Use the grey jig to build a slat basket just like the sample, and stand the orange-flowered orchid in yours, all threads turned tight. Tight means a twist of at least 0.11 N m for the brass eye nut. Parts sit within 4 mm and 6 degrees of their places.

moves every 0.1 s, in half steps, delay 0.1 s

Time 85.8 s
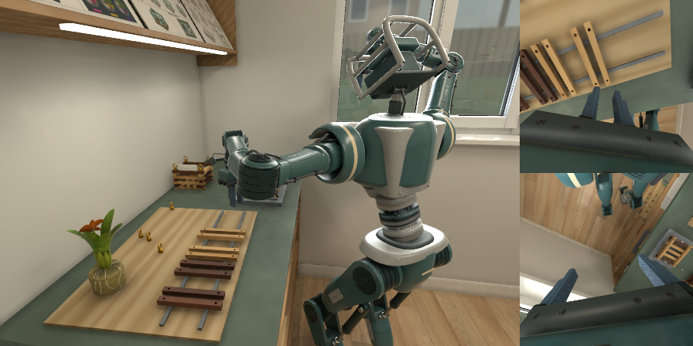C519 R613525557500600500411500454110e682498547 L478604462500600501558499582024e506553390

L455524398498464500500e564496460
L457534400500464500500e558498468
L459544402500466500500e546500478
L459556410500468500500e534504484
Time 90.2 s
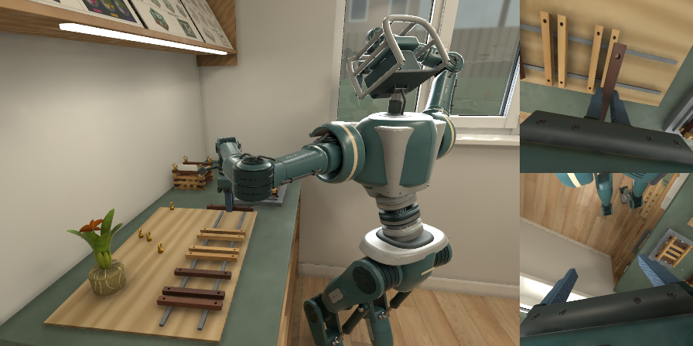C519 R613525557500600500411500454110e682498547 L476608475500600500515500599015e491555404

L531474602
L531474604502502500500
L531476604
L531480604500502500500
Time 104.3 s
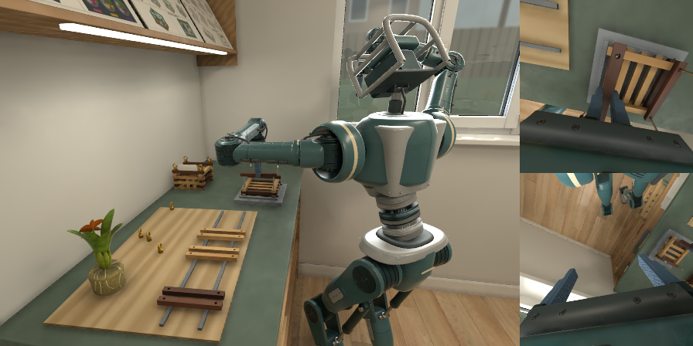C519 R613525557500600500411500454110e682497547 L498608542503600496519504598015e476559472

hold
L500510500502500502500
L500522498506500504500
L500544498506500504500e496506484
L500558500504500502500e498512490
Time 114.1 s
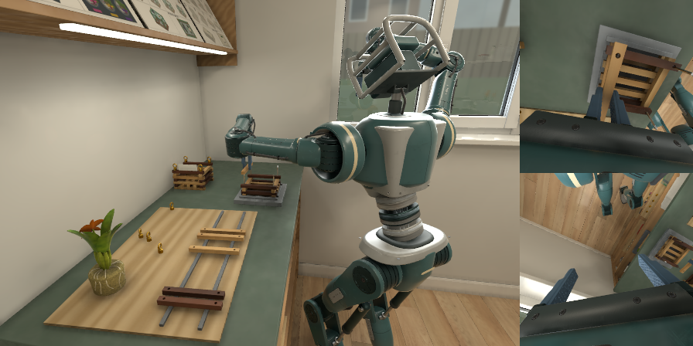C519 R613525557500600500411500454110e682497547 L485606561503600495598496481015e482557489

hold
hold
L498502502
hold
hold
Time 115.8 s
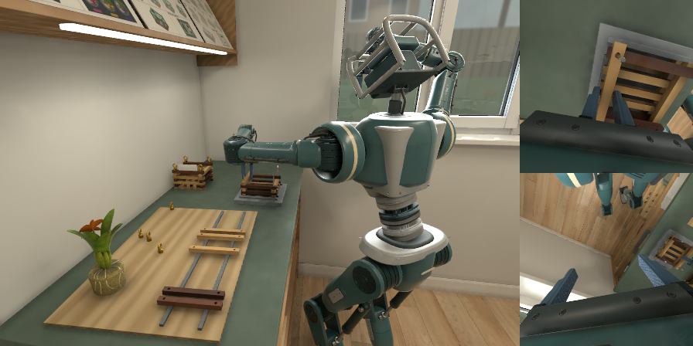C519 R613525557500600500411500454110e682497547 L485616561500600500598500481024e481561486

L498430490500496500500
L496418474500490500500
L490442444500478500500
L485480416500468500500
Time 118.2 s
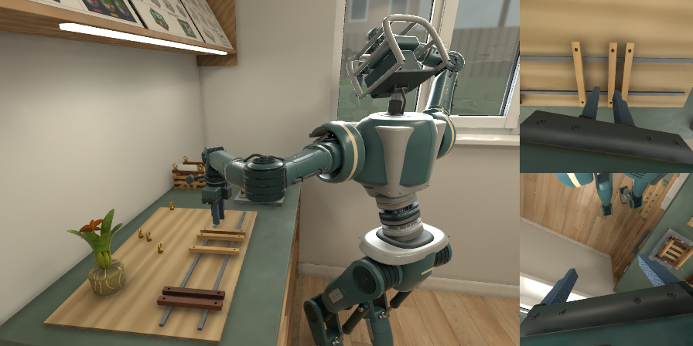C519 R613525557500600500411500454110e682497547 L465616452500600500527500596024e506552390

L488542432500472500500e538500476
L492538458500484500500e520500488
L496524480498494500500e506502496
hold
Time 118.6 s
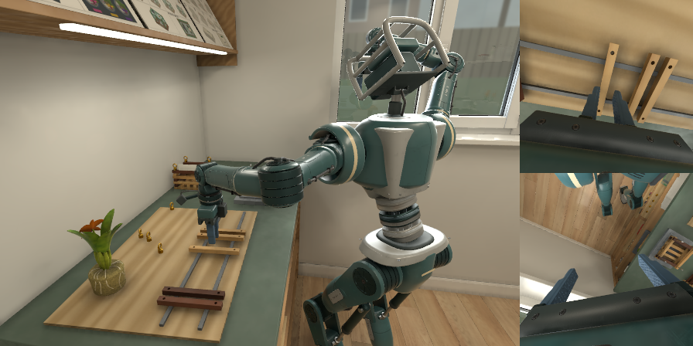C519 R613525557500600500411500454110e682498547 L463623442500600500513500599024e512553386

hold
L500500502500500500500
L500502502
L502518502
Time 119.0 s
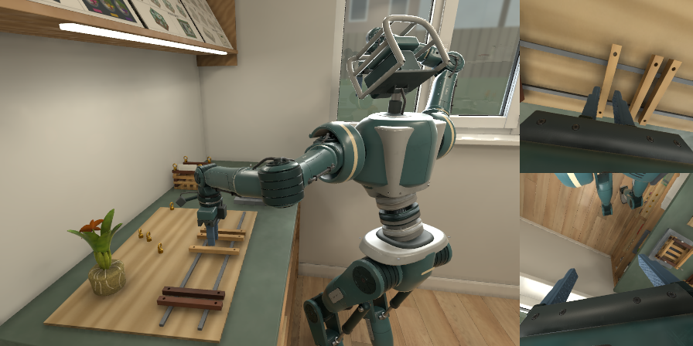C519 R613525557500600500411500454110e682498547 L463623442500600500513500599024e511553386

L502534502500498500500
L500540500
L500536500
L500522500
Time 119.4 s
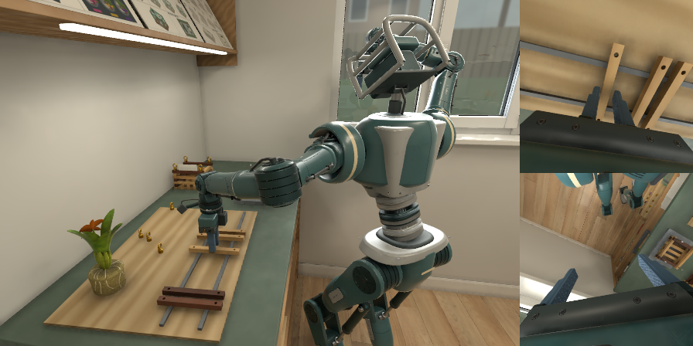C519 R613525557500600500411500454110e682498547 L464631442500600500512500599024e510553387

L500508500
hold
L500500500500500500476
hold
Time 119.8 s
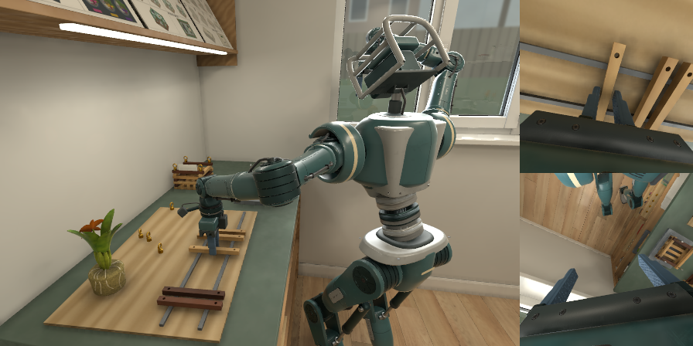C519 R613525557500600500411500454110e682498547 L464632442500600500512500599020e509553388

hold
hold
L500496500
L500480500
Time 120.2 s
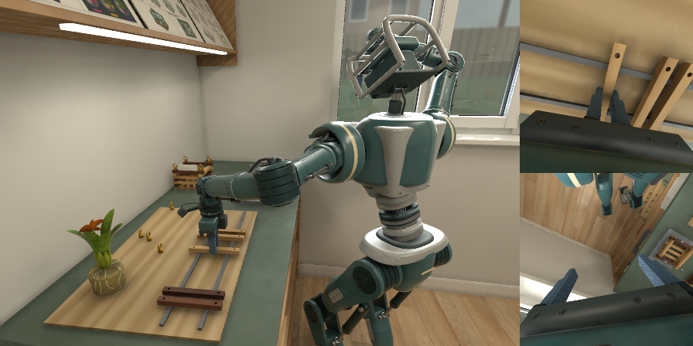C519 R613525557500600500411500454110e682498547 L463631442500600500512500599015e509553388

L502460504500502500500e510504494
L510442524500510500500
L520432548500520500500
L528442570500528500500
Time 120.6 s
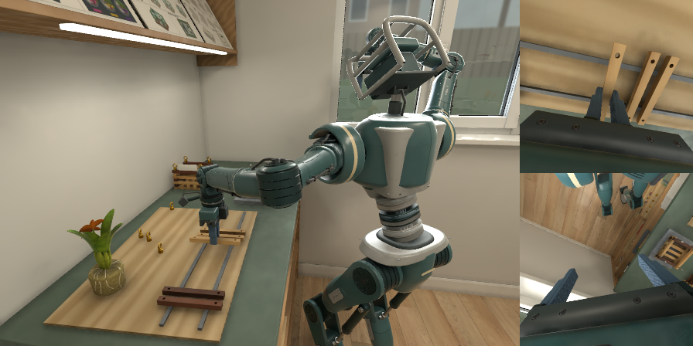C519 R613525557500600500411500454110e682498547 L465620447500600500519500598015e510553387

L535460584500534500500
L537470590500536500500
L539472590500538498500
L539472590500538498500
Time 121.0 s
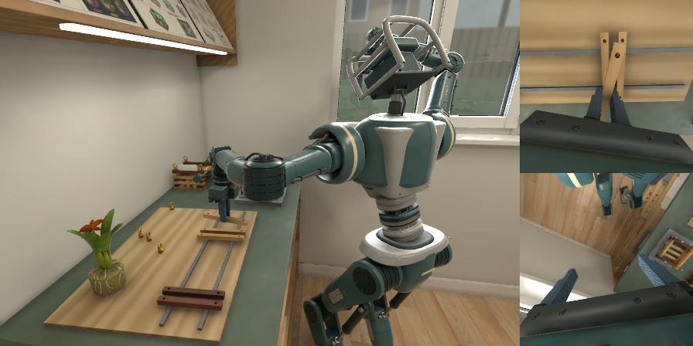C519 R613525557500600500411500454110e682498547 L473613465500600500544500590015e499553395

L537470590500536500500
L537470590502536500500
L537470590502536500500
L537472590500538500500
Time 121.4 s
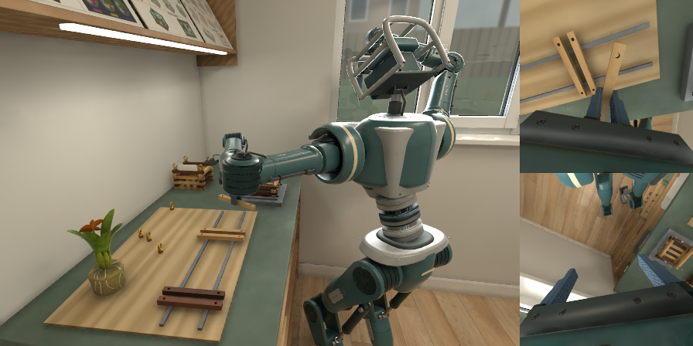C519 R613525557500600500411500454110e682498547 L481607484500600500566500575015e487555409

L537472590500536500500
L537474590500536500500e455504596
Re502496502 L537478590500536500500e463498600
L537484590500538500500
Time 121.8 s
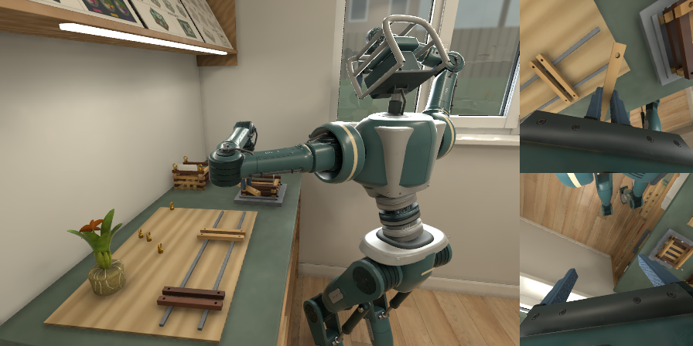C519 R613525557500600500411500454110e682497547 L489601503500600500584500555015e477556429

L539488590502538500500
L539494590502536500500
L537498590500536500500
L537500590500538500500
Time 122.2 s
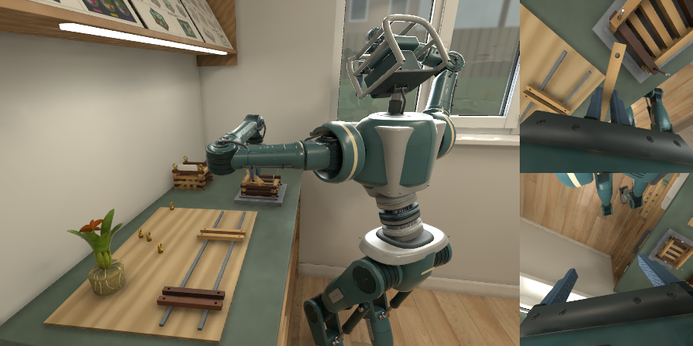C519 R613525557500600500411500454110e682497547 L497600522500600500595500530015e473556452

L537500590500538500500
L537502590502536500500e513496596
L539502590502536500500e519494596
L539500588502536500500e527494588
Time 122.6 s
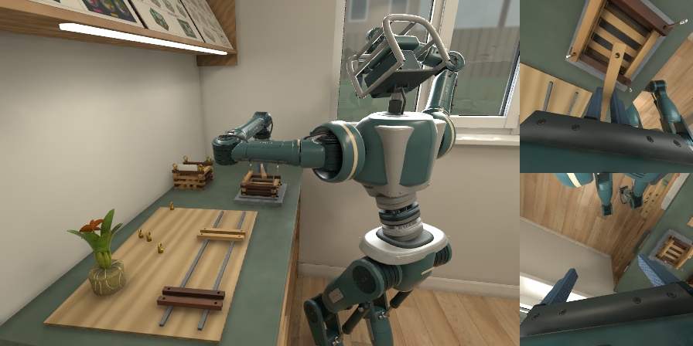C519 R613525557500600500411500454110e682497547 L505600541500600500600500503015e476556472

L535500584500534500500
L526500568500528500500
L520500548502520502500
L510500524
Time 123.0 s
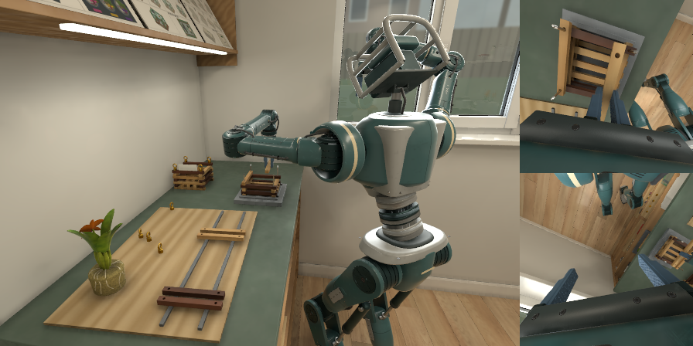C519 R613525557500600500411500454110e682497547 L511600555500600500598500482015e481555487

L502500508502502500500
L500500500
hold
hold
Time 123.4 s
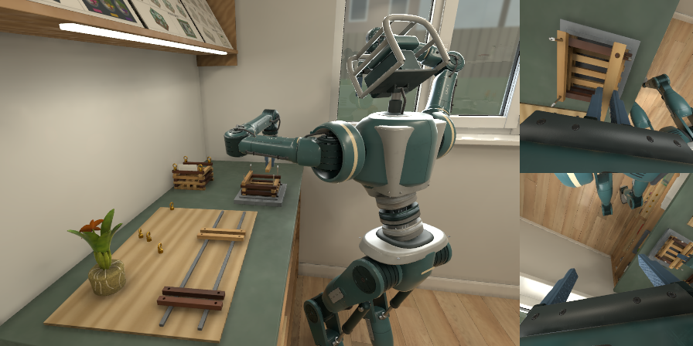C519 R613525557500600500411500454110e682497547 L511600556500600500598500481015e482555488

hold
L516504494498502500500
L532508490496502498500
L534508492
L522506494498500498500
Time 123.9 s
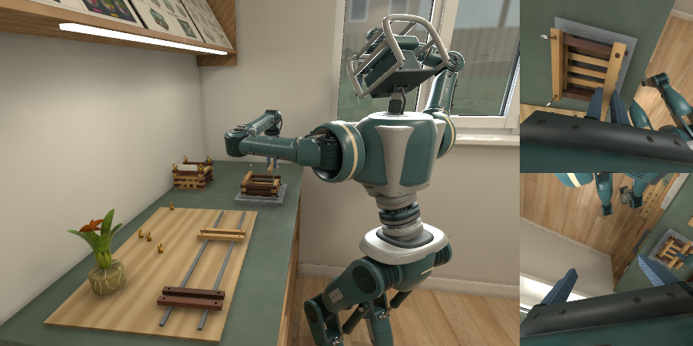C519 R613525557500600500411500454110e682497547 L515601555501600499598499480015e482556489

L510508498496500498500
L504512500496500496500
L500514500496500496500
L500514500
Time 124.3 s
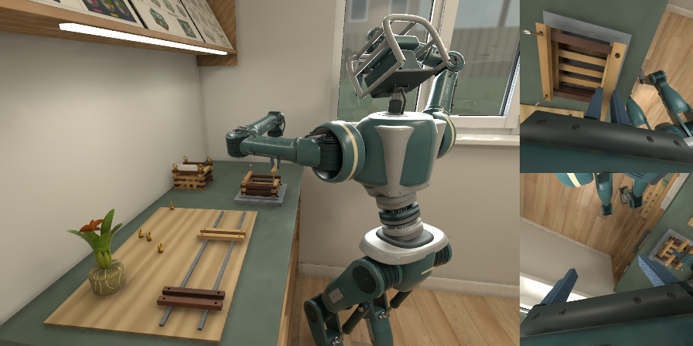C519 R613525557500600500411500454110e682497547 L517603555503600496598497481015e483557490

L498512502498500500500
L498512502
L500512502
L500512500
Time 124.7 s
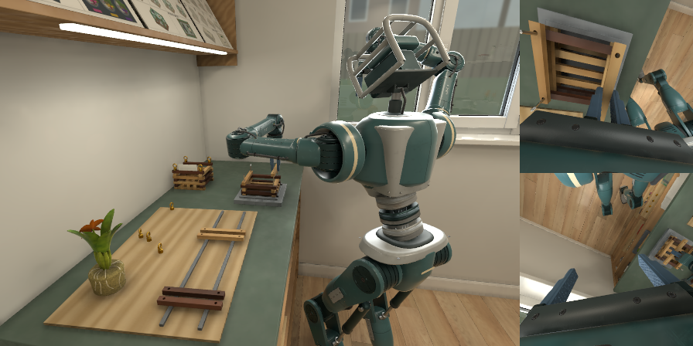C519 R613525557500600500411500454110e682497547 L517606555503600495598496481015e483558490

L500508500
hold
hold
hold
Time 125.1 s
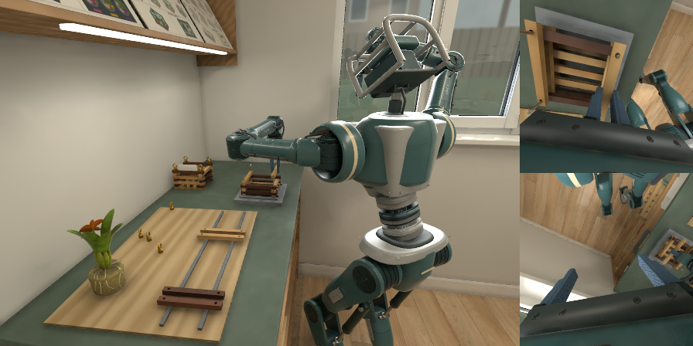C519 R613525557500600500411500454110e682497547 L517607555503600495598496481015e483559490

L500506500504500502500
L502514498506500504500
L502530498506500504500
L500544500
L500540500502500502500
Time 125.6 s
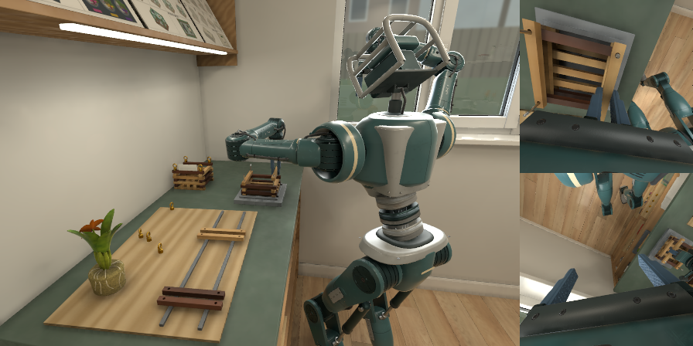C519 R613525557500600500411500454110e682497547 L517612555501600499598499481015e482561489

L500528500502500502510
L500514500502500500509
hold
hold
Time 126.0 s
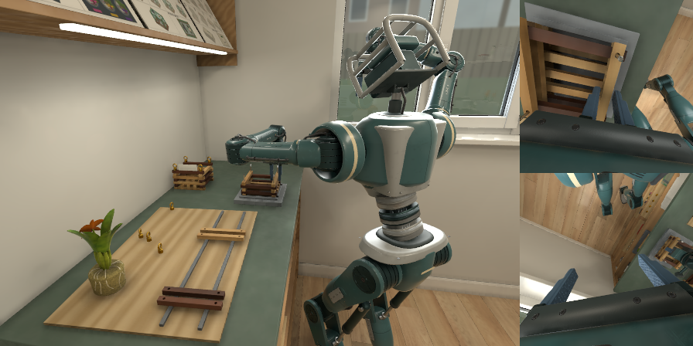C519 R613525557500600500411500454110e682497547 L518617555500600500598500481024e482563488

L500496500
L500478500
L498456498
L494432490500496500500
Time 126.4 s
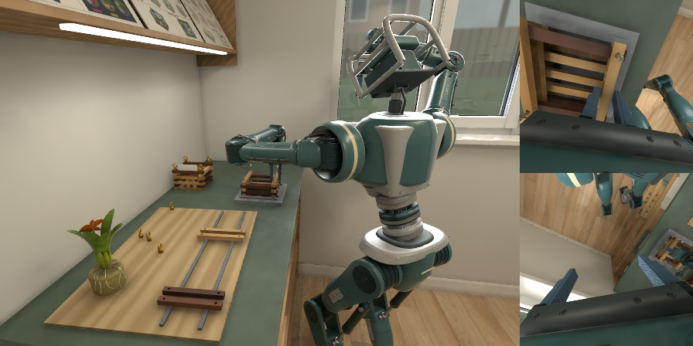C519 R613525557500600500411500454110e682497547 L517614554500600500598499481024e482561488

L488422480500490500500
L478446460500478500500
L466478440500468500500
L460498430500462500500
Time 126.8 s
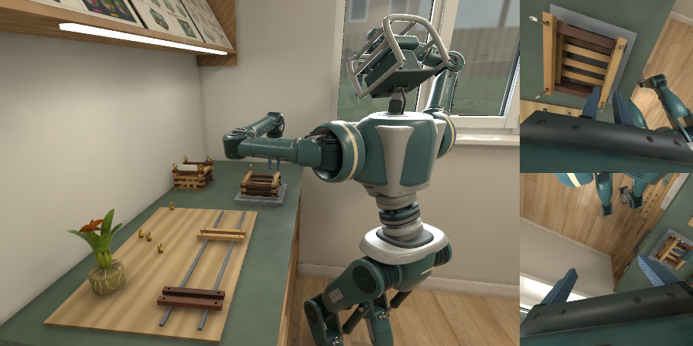C519 R614525557500600500411500454110e682497547 L514602549500600500600500492024e478557480

L460502430500462500500
L460502432500462500500
L460502432498462500500
L460504430498462500500
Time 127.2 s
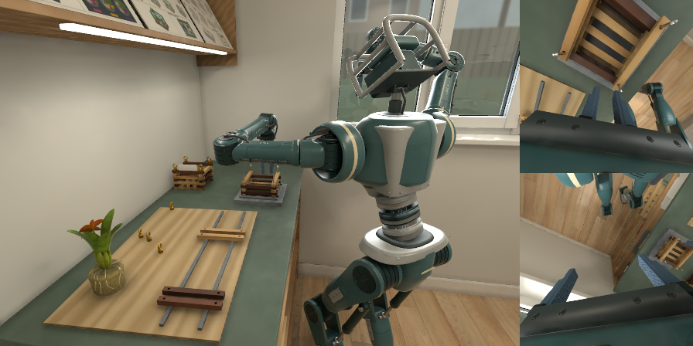C519 R613525557500600500411500454110e682497547 L505602534500600501598500520024e474557464

L460506430500462500500
L460510432500462500500
L460514432500462500500
L460518432498462500500
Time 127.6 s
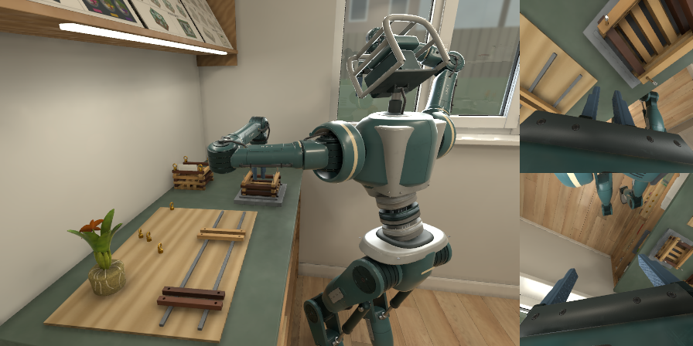C519 R613525557500600500411500454110e682497547 L497603519500600500589500546024e474558446

L460522430498462500500
L460526432500462500500
L460528430500462500500
L460528430500462500500
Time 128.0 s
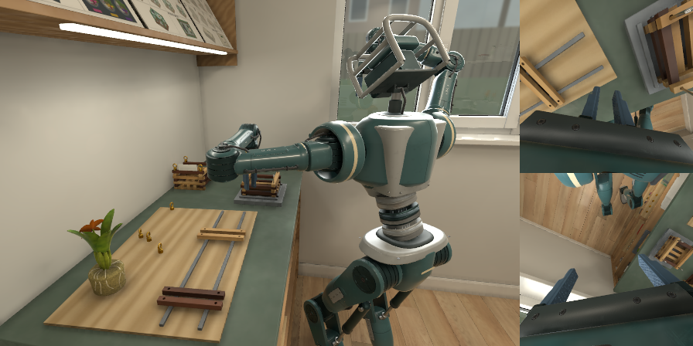C519 R613525557500600500411500454110e682497547 L488608505500600500572500569024e477557428

L460528432500462500500
L460528432500462500500
L460528430500462500500e532492436
L460528430500462500500e536496440
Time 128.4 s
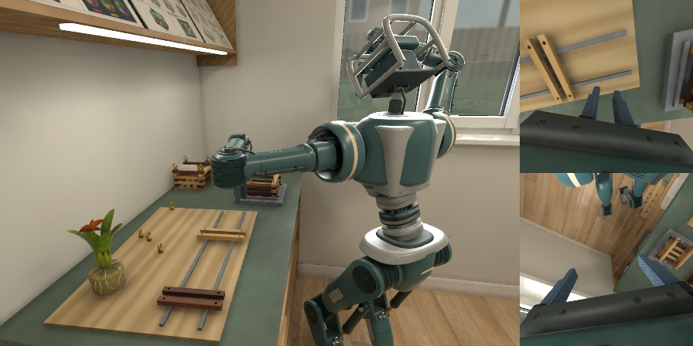C519 R613525557500600500411500454110e682497547 L480614490500600500551500586024e484555414

L460528432500462500500e536496446
L460528432500464500500
L462526434500464500500
L470522448500470500500
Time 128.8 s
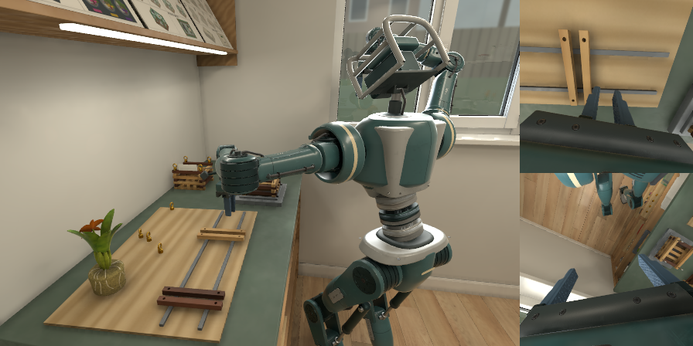C519 R613525557500600500411500454110e682498547 L471620476500600500526500597024e492553403

L478516464498480500500
L488508482498490500500
L496502494
hold
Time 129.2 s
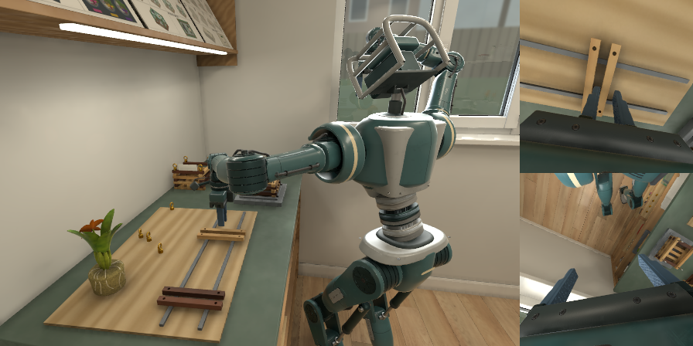C519 R613525557500600500411500454110e682498547 L467623469500600500513500599024e494552401

hold
L500518500
L502536500
L500544500
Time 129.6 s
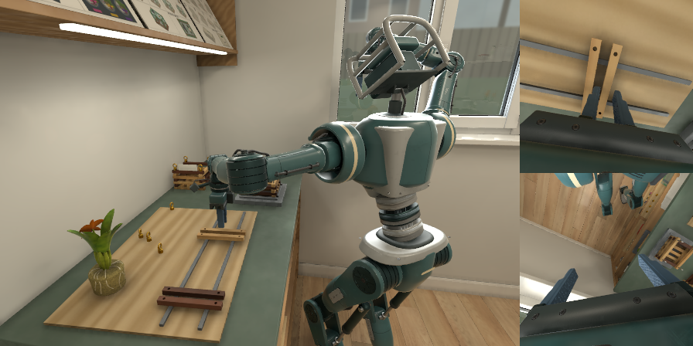C519 R613525557500600500411500454110e682498547 L467626469500600499513501599024e493552401

L500540502
L500526500
hold
hold
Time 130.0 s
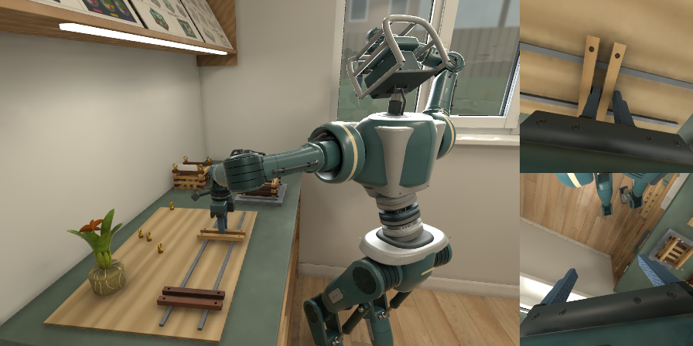C519 R613525557500600500411500454110e682498547 L467632469500600499513500599024e492552403

L500498500500500500476
hold
hold
hold
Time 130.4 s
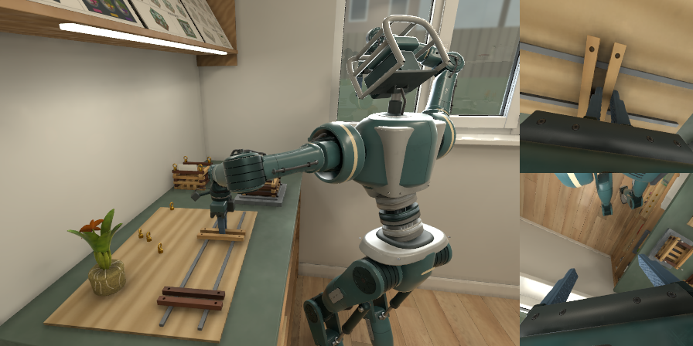C519 R613525557500600500411500454110e682498547 L467632469500600499513500599015e492552403

L500496500
L502480500
L502458504
L508434526e498508500
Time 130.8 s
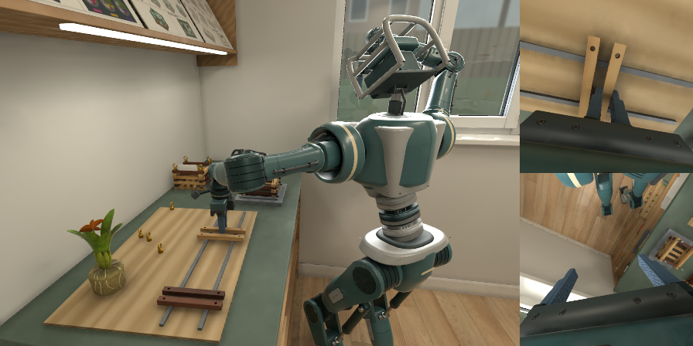C519 R613525557500600500411500454110e682498547 L467627469500600500513500599015e493552402

L518422550500502500500e484516516
L526428574
L533442588500502500500
L535448594
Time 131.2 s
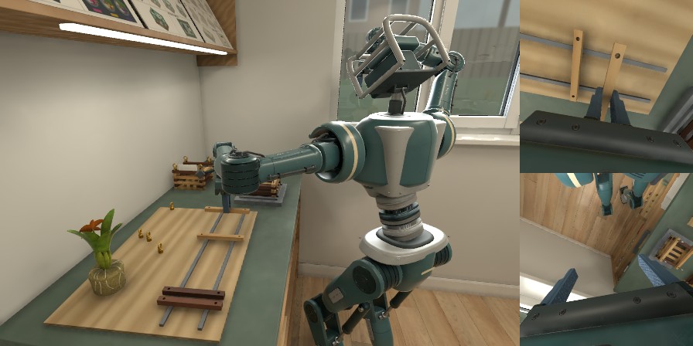C519 R613525557500600500411500454110e682497547 L472613483500600500514500599015e486555410

L537450596500502500500
L537454598
L537460600502502500500
L539468602502502500500
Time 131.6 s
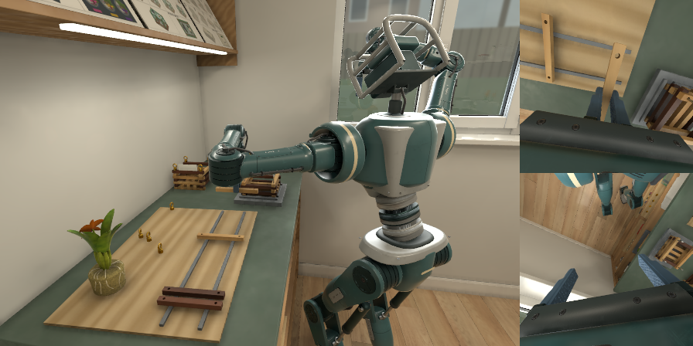C519 R613525557500600500411500454110e682497547 L480603504500600500515500599015e477556429

L539478604
L539488606500502500500
L539496608e493498616
L539500608500502500500e501496612
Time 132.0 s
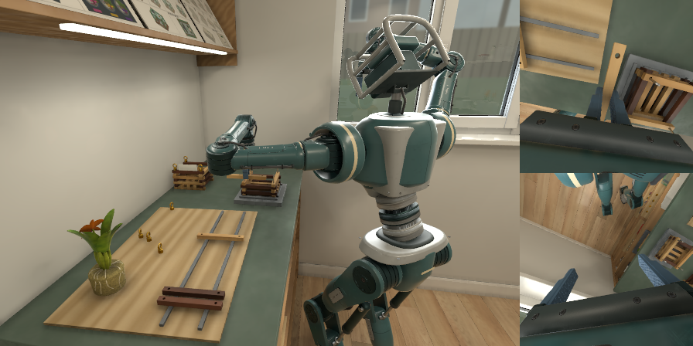C519 R613525557500600500411500454110e682497547 L488600526500600499516501599015e473557454

L539502606502502500500
L541502606502502500500
L541502608
L539500606500502502500
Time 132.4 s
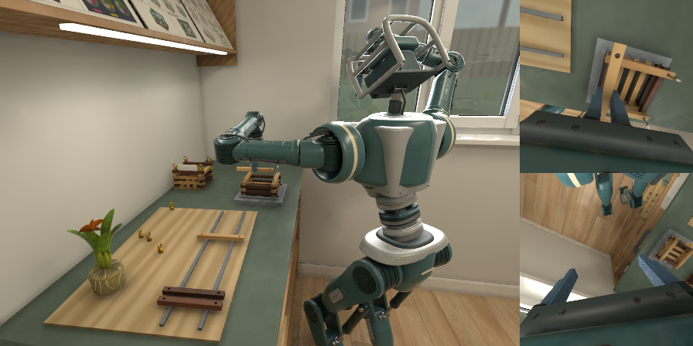C519 R613525557500600500411500454110e682498547 L497601548500600499517501598015e477557477

L537500602
L531500582502502500500
L522500558
L510500530502502500500
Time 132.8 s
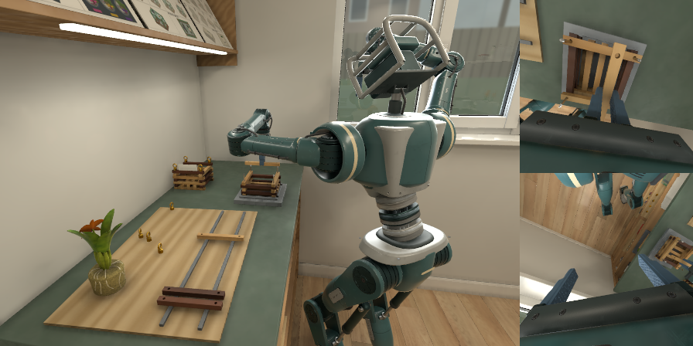C519 R613525557500600500411500454110e682498547 L503601566500600499519501598015e485556494

hold
hold
hold
hold
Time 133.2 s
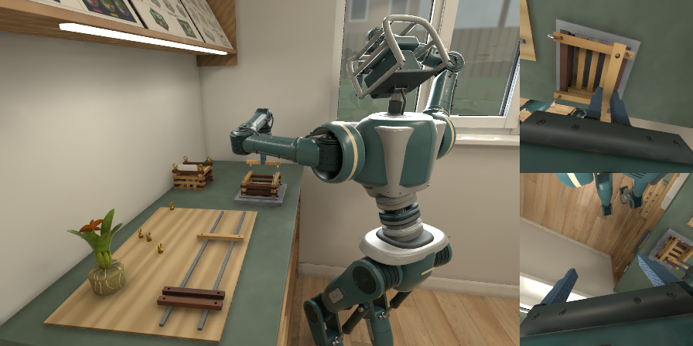C519 R613525557500600500411500454110e682498547 L504601567500600500519500598015e486556495

hold
L498500498
hold
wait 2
L502504518
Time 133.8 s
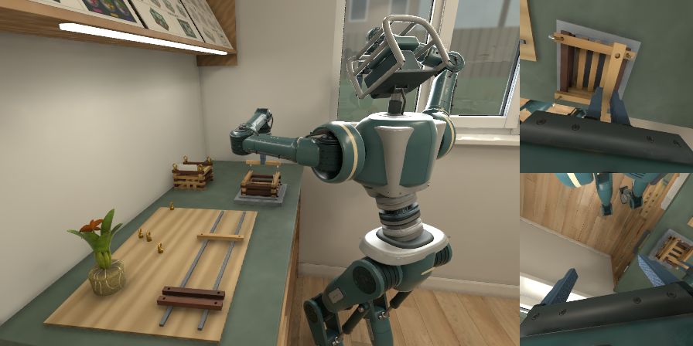C519 R613525557500600500411500454110e682498547 L504601567500600500519500598015e486556495

L506506536498500498500
L506506536
L504506524498500498500
L500508512498500498500
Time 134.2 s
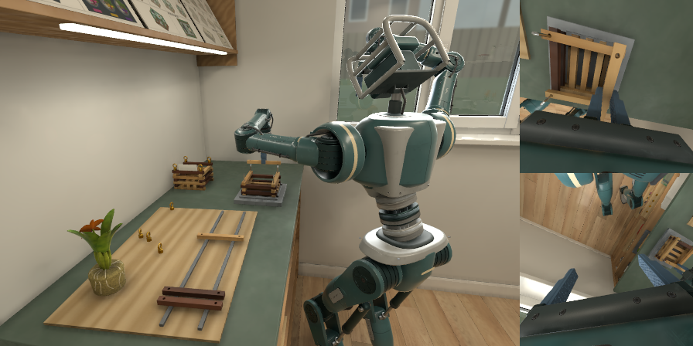C519 R613525557500600500411500454110e682498547 L504602573501600498519501598015e490556501

L500510504496500498500
L500512502496500498500
L500514500496500498500
L500514500
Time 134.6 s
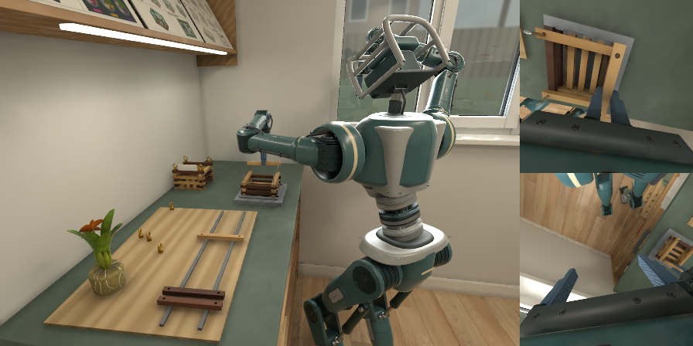C519 R613525557500600500411500454110e682498547 L504605574503600496519504598015e491557503

L500512502
L500512502
L500512500
L500508500
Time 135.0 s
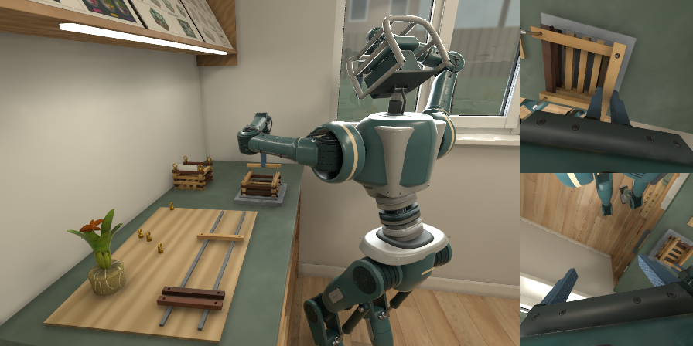C519 R613525557500600500411500454110e682498547 L504607574503600495519504598015e491558503

hold
hold
L500510500504500502500
L500522500508500506500
L500530500508500504500
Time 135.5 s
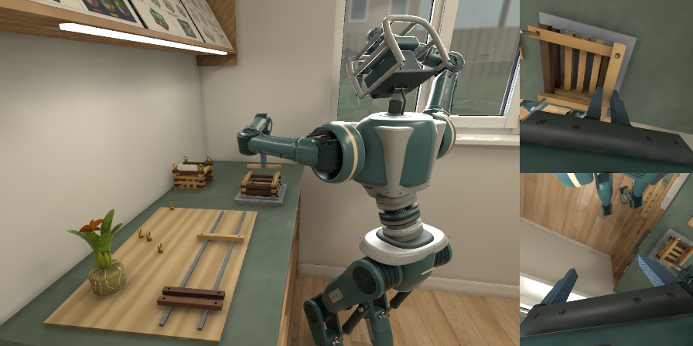C519 R613525557500600500411500454110e682498547 L504609574502600497519502598015e490560501

L502530500504500502510
L500520498502500502509
hold
hold
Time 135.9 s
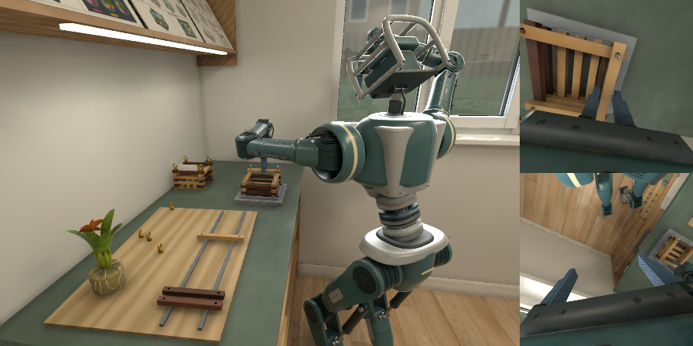C519 R613525557500600500411500454110e682498547 L504614574500600500519500598024e489562500

L500496500
L500478500
L500456496
L492444474
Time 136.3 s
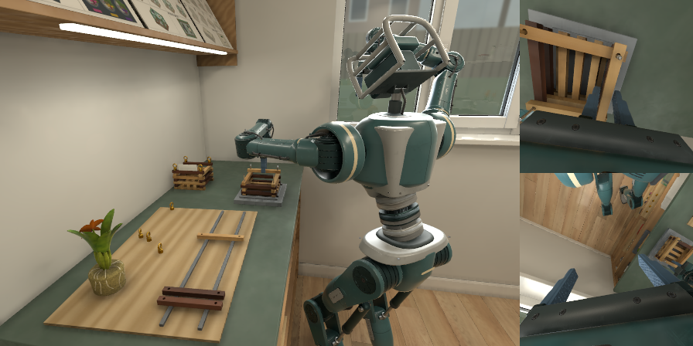C519 R613525557500600500411500454110e682498547 L504611574500600500519500598024e489560500

L482446446
L469466416500498498500
L465488398
L463502390498498500500
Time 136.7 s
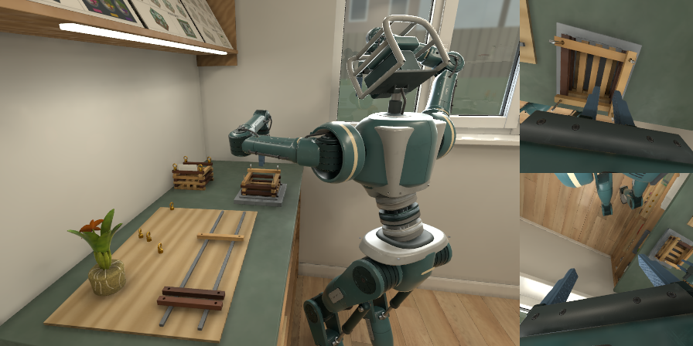C519 R613525557500600500411500454110e682498547 L500602561500600501518499598024e480557485

L463502390498498500500
L463502388
L461504388
L461508388498498500500
